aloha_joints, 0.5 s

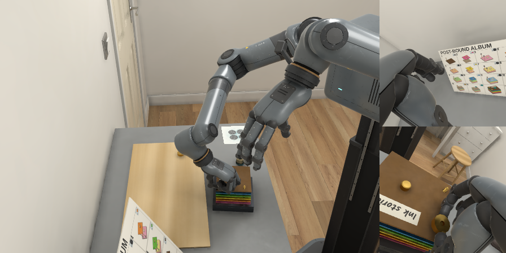R joints 32 57 -46 95 100 -83 -94, 453 -223 936, -1 0 -100, -60 80 1, 12, tips 17 25 108, 25 63 109, 6 43 75, -13 40 66. L joints 98 57 -64 86 -102 85 -129, 605 60 1366, 0 0 -100, -100 0 0, 96, tips 17 13 122, 29 -106 123, 6 -107 125, -18 -107 121. Torso joints 818. Base. Camera 1103 476 1858, -49 -66 -58, -79 61 -3
[1.717, 0.995, -1.123, 1.502, -1.788, 1.478, -2.255, 1.00, 0.017, 0.013, 0.122, 0.029, -0.106, 0.123, 0.006, -0.107, 0.125, -0.018, -0.107, 0.121, 0.555, 0.987, -0.810, 1.666, 1.750, -1.451, -1.646, 0.12, 0.017, 0.025, 0.108, 0.025, 0.063, 0.109, 0.006, 0.043, 0.075, -0.013, 0.040, 0.066, 0.818, 0.000, 0.000, 0.000]

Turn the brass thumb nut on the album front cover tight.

[1.719, 0.995, -1.122, 1.500, -1.787, 1.480, -2.258, 1.00, 0.017, 0.013, 0.122, 0.029, -0.106, 0.123, 0.006, -0.107, 0.125, -0.018, -0.107, 0.121, 0.209, 1.216, -0.688, 2.014, 1.426, -0.767, -0.633, 0.00, 0.018, 0.036, 0.104, 0.024, 0.054, 0.104, 0.006, 0.044, 0.069, -0.013, 0.040, 0.061, 0.817, 0.000, 0.000, 0.000]
